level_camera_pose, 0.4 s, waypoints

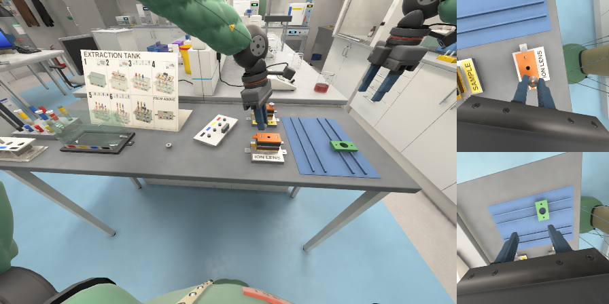R 429 190 458, 0 100 0, -7 0 -100, 60. L 108 272 410, 27 95 -15, -48 0 -87, 20. Base. Camera 390, 0 69 72, 100 0 0
R607547365500600500493500400060 L527568353527595485452500413020 B500500500

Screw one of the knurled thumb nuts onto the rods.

R607547365500600500492500400060 L527569353527595485451500413013
